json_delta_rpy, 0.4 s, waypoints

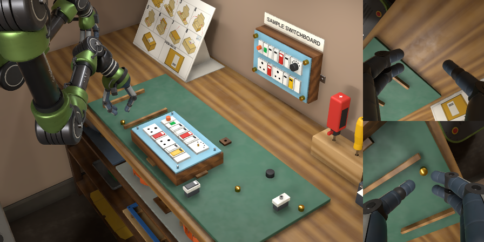R 407 85 78, 0 0 -100, -89 45 0, 23, tips 0 -21 146, 12 19 146, -12 19 147. L 461 386 166, 0 0 -100, 73 69 0, 56, tips 0 37 146, 12 -36 146, -12 -36 147. Base. Camera -131 -1194 1006, 42 69 -59, 83 -55 -6

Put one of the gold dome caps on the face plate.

{"right": {"position": {"x": 1.2, "y": -1.2, "z": -44.8}, "thumb": {"thumb_x": 0.0, "thumb_y": -0.5, "thumb_z": -0.4}, "index": {"index_x": 0.0, "index_y": -0.4, "index_z": 0.1}, "middle": {"middle_x": 0.0, "middle_y": -0.1, "middle_z": -0.1}}, "left": {"position": {"x": 0.0, "y": -0.2, "z": 0.0}, "rotation": {"roll": 0.1, "pitch": 0.0, "yaw": 0.0}, "grip": 0.45, "thumb": {"thumb_x": 0.0, "thumb_y": -0.2, "thumb_z": 0.2}, "index": {"index_x": 0.0, "index_y": -0.3, "index_z": 0.0}, "middle": {"middle_x": 0.0, "middle_y": -0.3, "middle_z": 0.0}}, "base": {"forward": 0.0, "left": 0.1, "turn_left": 0.0}}
